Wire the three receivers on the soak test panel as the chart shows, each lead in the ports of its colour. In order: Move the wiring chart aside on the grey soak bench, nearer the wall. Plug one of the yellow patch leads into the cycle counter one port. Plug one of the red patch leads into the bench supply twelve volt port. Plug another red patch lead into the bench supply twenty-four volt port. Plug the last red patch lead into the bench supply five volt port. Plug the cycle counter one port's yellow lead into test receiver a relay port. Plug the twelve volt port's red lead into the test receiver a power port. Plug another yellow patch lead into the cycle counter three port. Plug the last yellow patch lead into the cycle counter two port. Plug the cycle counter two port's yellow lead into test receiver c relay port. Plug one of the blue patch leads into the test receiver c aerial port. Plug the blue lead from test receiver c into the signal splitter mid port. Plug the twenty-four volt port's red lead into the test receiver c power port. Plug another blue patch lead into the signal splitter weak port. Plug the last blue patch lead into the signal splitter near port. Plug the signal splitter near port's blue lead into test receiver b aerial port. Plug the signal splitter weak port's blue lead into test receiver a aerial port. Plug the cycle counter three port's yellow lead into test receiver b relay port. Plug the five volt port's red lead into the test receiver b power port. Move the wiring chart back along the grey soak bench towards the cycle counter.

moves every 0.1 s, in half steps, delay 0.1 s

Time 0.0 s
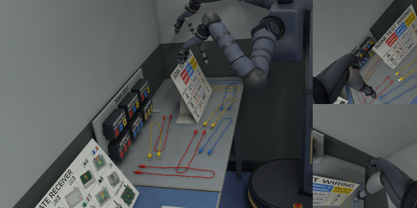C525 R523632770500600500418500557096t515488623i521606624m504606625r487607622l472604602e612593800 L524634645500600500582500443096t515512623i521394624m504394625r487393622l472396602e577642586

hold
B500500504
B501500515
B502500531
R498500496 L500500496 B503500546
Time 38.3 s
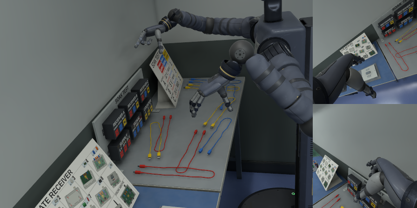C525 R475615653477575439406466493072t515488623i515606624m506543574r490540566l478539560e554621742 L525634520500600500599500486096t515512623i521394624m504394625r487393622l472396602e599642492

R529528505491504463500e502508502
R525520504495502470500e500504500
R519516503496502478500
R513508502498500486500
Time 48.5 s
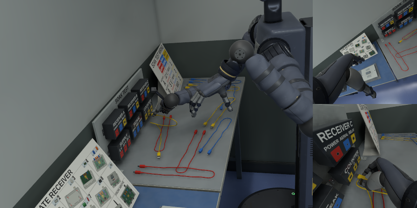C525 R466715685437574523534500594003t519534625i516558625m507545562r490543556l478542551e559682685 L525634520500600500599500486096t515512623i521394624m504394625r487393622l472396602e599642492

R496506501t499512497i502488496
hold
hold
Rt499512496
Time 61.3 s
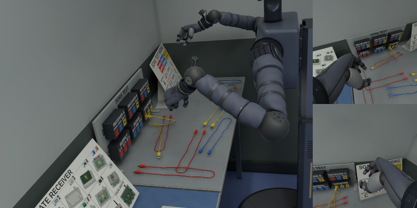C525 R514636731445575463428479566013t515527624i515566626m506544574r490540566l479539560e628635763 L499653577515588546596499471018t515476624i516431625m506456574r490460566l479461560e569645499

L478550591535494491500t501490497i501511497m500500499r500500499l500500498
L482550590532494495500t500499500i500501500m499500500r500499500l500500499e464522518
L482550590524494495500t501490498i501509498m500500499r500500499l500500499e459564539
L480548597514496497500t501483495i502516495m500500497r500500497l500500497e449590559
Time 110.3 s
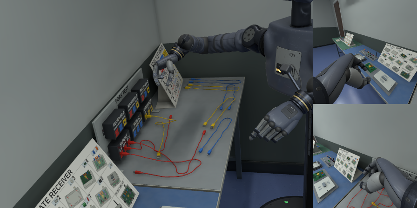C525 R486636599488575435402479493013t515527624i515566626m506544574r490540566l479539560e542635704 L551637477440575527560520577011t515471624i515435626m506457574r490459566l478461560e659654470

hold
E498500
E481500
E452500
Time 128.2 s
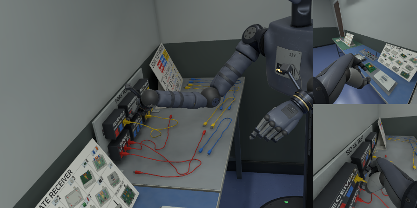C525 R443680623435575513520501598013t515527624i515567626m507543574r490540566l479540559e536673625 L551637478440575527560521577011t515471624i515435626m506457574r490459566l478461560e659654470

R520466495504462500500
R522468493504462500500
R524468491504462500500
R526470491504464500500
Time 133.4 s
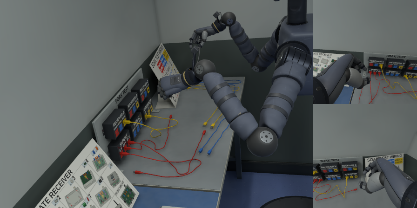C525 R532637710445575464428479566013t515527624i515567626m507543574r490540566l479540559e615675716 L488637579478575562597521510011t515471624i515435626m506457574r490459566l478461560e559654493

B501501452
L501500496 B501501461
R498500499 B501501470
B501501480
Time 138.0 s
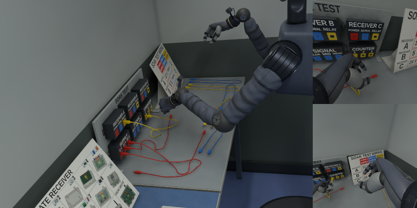C525 R550637725440575473440479577013t515527624i515567626m507543574r490540566l479540559e636675718 L486710688514575565598501479012t515472624i515434626m506456574r490459566l478461560e543679578

L487552521
L485538506
L489520500
hold
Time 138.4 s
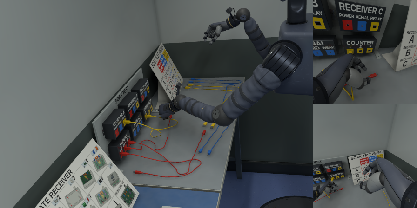C525 R550637725440575473440479577013t515527624i515567626m507543574r490540566l479540559e636675718 L484720692514574565598500479012t515472624i515434626m506456574r490459566l478461560e544677587

hold
hold
L504502514500498500500
L506508528
L508520538500498500500e503480542
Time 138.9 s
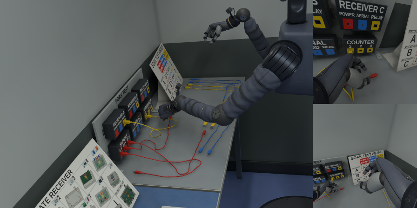C525 R550637725440575473439479577013t515527624i515567626m507543574r490540566l479540559e636675718 L484721693514574566598500480012t515472624i515434626m506456574r490459566l478461560e544677588

L509534535e499472544
L506536524500498500500e498476536
L501530508l501500500e496482521
L500520500500498500500e496490511
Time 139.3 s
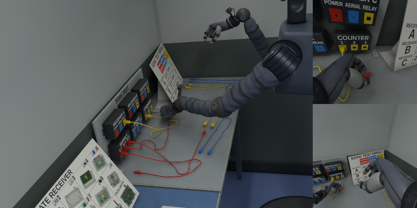C525 R550637725440575473440479577013t515527624i515567626m507543574r490540566l479540559e636675718 L485727700513574566598500481012t515472624i515434626m506456574r490459566l478461560e544672597

L499512498r500501501e496492506
Le499498503
L500506500
hold
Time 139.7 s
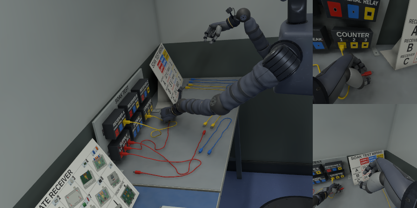C525 R550637725440575473439479577013t515527624i515567626m507543574r490540566l479540559e636675718 L485729700512574566598500481012t515472624i515434626m506456574r490460566l479461560e544670599

Lt499496500i500505500
Li500506500
Lt500495500i501507500
Lt500495500i501508499
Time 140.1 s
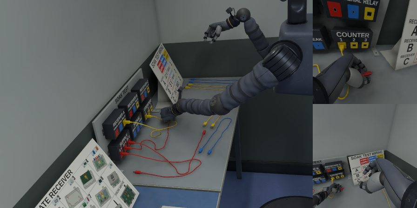C525 R550637725440575473439479577013t515527624i515567626m507543574r490540566l479540559e636675718 L485729700512574566598500481008t516470624i515437626m506456574r490460567l479461560e544670599

Li501507499
Lt499495500i501506500
Lt499496499i501504499r500499499
Lt500485495i502515494m500500498r500500498l500500498
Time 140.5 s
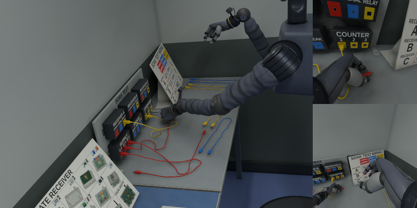C525 R550637725440575473439479577013t515527624i515567626m507543574r490540566l479540559e636675718 L485729700513574566598500481003t516467625i516443626m506456574r490460567l479461560e544670599

Lt501475491i504524489m500500497r500500497l500500497
Lt501473490i504525489m500500497r500500497l501500497
Lm500500497r500500497l501500497
Lm500500497r500500497
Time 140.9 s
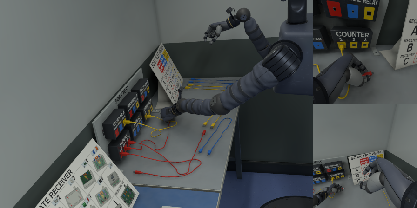C525 R550637725440575473440479577013t515527624i515567626m507543574r490540566l479540559e636675718 L485729700513574566598500481000t517466625i517445626m506456571r490460563l479461557e544670599

Li504525488m500500497r500500497l500500498
Lm500500497r500500497l500500498
hold
L499502498m500500497r500499497l500499498
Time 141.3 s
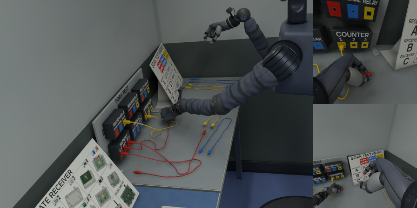C525 R550637725440575473440479577013t515527624i515567626m507543574r490540566l479540559e636675718 L485729700513574566598500481000t516466625i516445626m506456567r490460560l479461554e544670599

L505488496
L513468494t502473489m500500497l500499498e487512464
L524438494500490500500t502477491i504522490r500499498l500499498e488520453
L532412488500480500500t502479493i504520492m500499498e501526456
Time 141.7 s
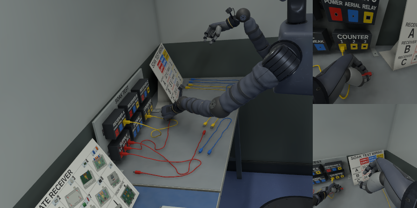C525 R550637725440575473439479577013t515527624i515567626m507543574r490540566l479540559e636675718 L487726700512574566598500481000t516466625i516445626m507456565r490459558l479460553e543671595

L534398483500472500500t502477491i504522490r500499499l500499499e510526467
L528398475500468500500t502475490i505524489r500498499e511518480
L513410460500466500500t502474490i505526488e507516480
L495420439500466500500e500512476
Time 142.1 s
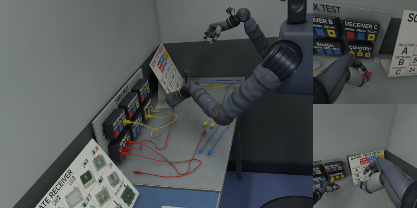C525 R550637725440575473439479577013t515527624i515567626m507543574r490540566l479540559e636675718 L493704695498574567600500503001t515466625i516445626m507455563r490458556l478458551e544676587

L479444422500466500500e496512467
L465460413500466500500e495510463
L458474407499466498500e495508463
L456476408499466498500e495506463
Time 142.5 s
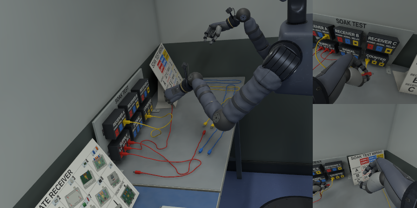C525 R550637725440575473439479577013t515527624i515567626m507543574r490540566l479540559e635675718 L487693678481574564596500528000t515465625i516445626m507455563r490457556l478458551e543679581

L456478408500466500500e494504466
L455480406500466500500e495502467
L453480407500466500500e494500470
L454478409500466500500e499504478
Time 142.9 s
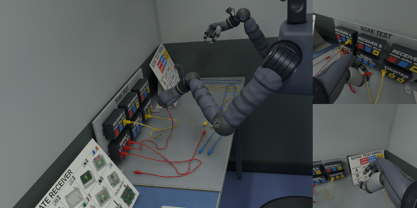C525 R550637725440575473439479577013t515527624i515567626m507543574r490540566l479540559e636675718 L477688658466574558586500551000t515465625i516445626m507455563r490457556l478458551e542680573

L456478408497466499500e502504484
L457480410497466499500t502476491i504524489r499500500e497500482
L455480411500466500500t503474490i505526488e489494481
L455480411500466500500t503477492i504523490e487492480
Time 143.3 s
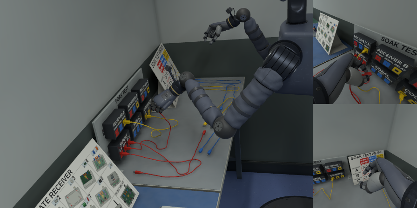C525 R550637725440575473439479577013t515527624i515567626m507543574r490540566l479540559e636675718 L467684638453574547571500571000t515465625i517445626m507455563r490457556l478458551e542681568

L455480411500466500500t502485495i502516494e485490480
L454484409500466500500t502487496i503513495e486488482
L454486409498466501500e486488482
L454488409498466501500i502514495e485486485
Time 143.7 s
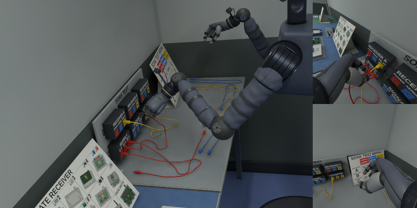C525 R550637725440575473439479577013t515527624i515567626m507543574r490540566l479540559e635675718 L457680619443574535551500586001t515466625i517444626m507455563r490457556l478458551e539679564

L451494412500466500500e484484487
L447502418500468500500e483482492
L448520444500476500500e486486502
L451534473500486500500
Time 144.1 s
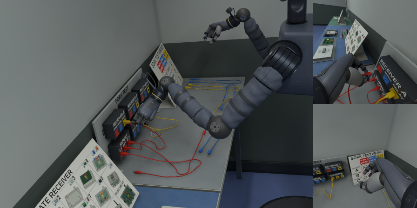C525 R550637725440575473439479577013t515527624i515567626m507543574r490540566l479540559e636675718 L446679600436574520530500596001t515466625i516444626m507455563r490457556l478458551e536675561

L461538495t502485495i503517494
L471532504t502482494i504519492
L482522508t502480493i504521491
L489514505t502482494i501519492
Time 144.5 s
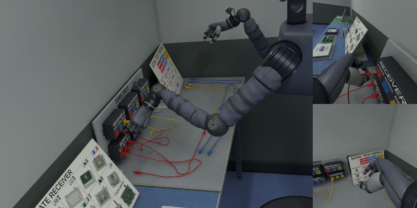C525 R550637725440575473440479577013t515527624i515567626m507543574r490540566l479540559e635675718 L438687599436574517526500597000t515465625i522445626m507455563r490457556l478458551e534674563

L494508502t504487496i497513495
hold
Lt505487496
Lt505487496
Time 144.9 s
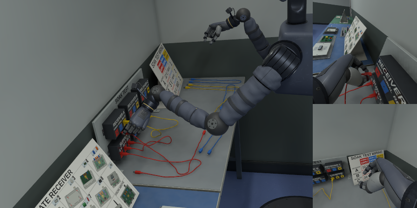C525 R550637725440575473439479577013t515527624i515567626m507543574r490540566l479540559e635675718 L437688599435574518526500597001t515466625i518444626m507455563r490457556l478458551e534673564

hold
hold
hold
hold
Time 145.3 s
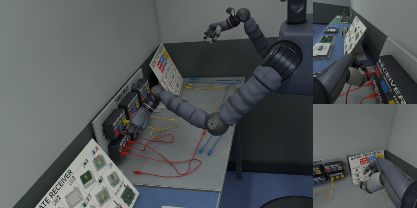C525 R550637725440575473439479577013t515527624i515567626m507543574r490540566l479540559e635675718 L437688599435574518526500597001t518466625i517444626m507455563r490457556l478458551e534673564

L491500499t500487496
L483502501
L484502503
L488500503
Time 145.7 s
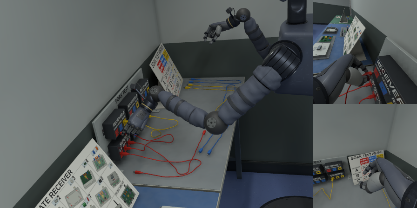C525 R550637725440575473440479577013t515527624i515567626m507543574r490540566l479540559e635675718 L435689599435574517526500597001t517466625i517444626m507455563r490457556l478458551e533672565

L491498504
L493498503
L494498502
L493500503t501485495i502516494
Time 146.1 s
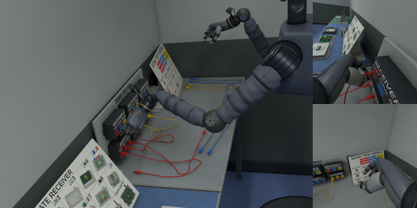C525 R550637725440575473439479577013t515527624i515567626m507543574r490540566l479540559e635675718 L433688600435574517526500597001t516466625i517444626m507455563r490457556l478458551e532671567

Lt502482494i503519493
Lt503480493i504521491
Lt504478492i504524490
Lt505476491i504526488
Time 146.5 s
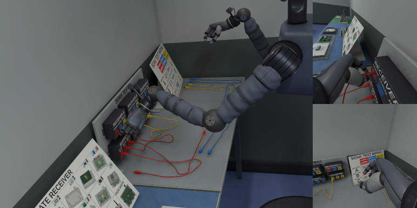C525 R550637725440575473439479577013t515527624i515567626m507543574r490540566l479540559e635675718 L433688600435574517526500597001t515465625i516444626m507455563r490457556l478458551e532671567

Lt505474490i505526488
hold
hold
L500500500
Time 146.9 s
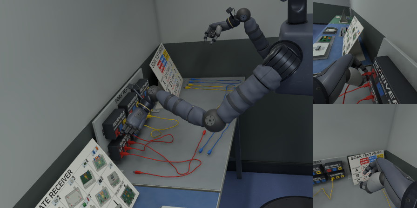C525 R550637725440575473439479577013t515527624i515567626m507543574r490540566l479540559e635675718 L433688600435574517526500597000t514465625i516444626m507455563r490457556l478458551e532671567

L506500499
L514502496
L519500494t504482494i503519492
L517500493t504488496i502513495
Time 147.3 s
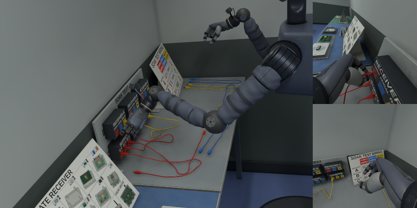C525 R550637725440575473439479577013t515527624i515567626m507543574r490540566l479540559e635675718 L435688599435574518526500597000t515465625i516444626m507455563r490457556l478458551e532672566

hold
Lt502487496
hold
hold
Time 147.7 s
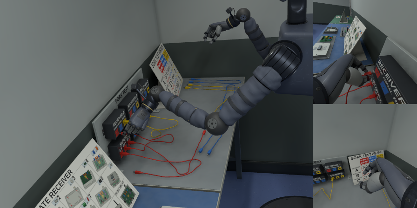C525 R550637725440575473440479577013t515527624i515567626m507543574r490540566l479540559e635675718 L436688599435574518526500597001t517466625i516444626m507455563r490457556l478458551e533673565

hold
L494496502500508500500
L487496506500516500500
L486498504500512500500
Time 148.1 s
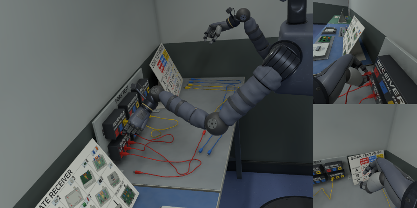C525 R550637725440575473439479577013t515527624i515567626m507543574r490540566l479540559e635675718 L435688599436574520530500595001t517466625i516444626m507455563r490457556l478458551e533673564

L490500502
L491498504
L493498503
L494498502
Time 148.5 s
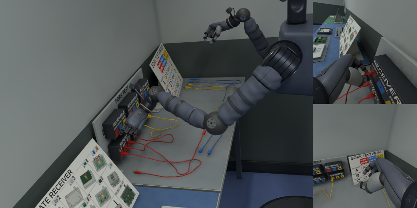C525 R550637725440575473439479577013t515527624i515567626m507543574r490540566l479540559e635675718 L433688600437574522533500594001t516466625i516444626m507455563r490457556l478458551e533672564

L494500501
Lt502485495i503516494
Lt502482494i503519493
Lt503480493i504521491
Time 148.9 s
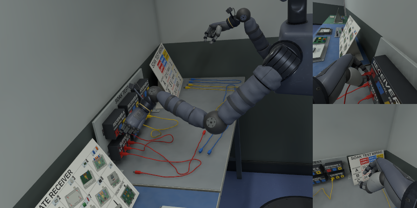C525 R550637725440575473439479577013t515527624i515567626m507543574r490540566l479540559e635675718 L433688600437574522533500594001t515466625i517444626m507455563r490457556l478458551e532672565

Lt503478492i504523490
Lt504475490i505525488
Lt505471487i506529485
L497502503500498500500t505469486i506531483
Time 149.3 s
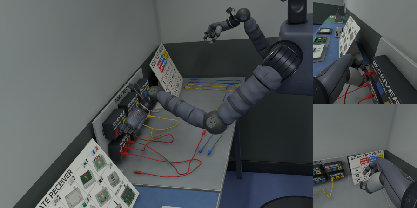C525 R550637725440575473439479577013t515527624i515567626m507543574r490540566l479540559e635675718 L432688600437574522533500594000t515465625i516445626m507455563r490457556l478458551e532672564

L495502504500494500500t505468486i507532483
L492502508502490499500
L491502508502490499500
L489502509502492499500
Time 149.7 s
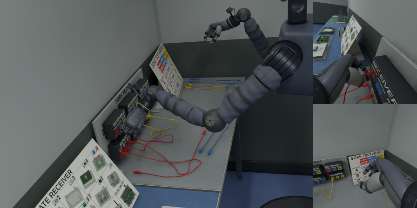C525 R551636725440575473440479577013t515527624i515567626m507543574r490540566l479540559e635675718 L432688601436575519528499596000t514465625i516445626m507455563r490457556l478458551e532671567

L488504507502494499500
L487502506503500501500
L485502506
L486502508502498499500
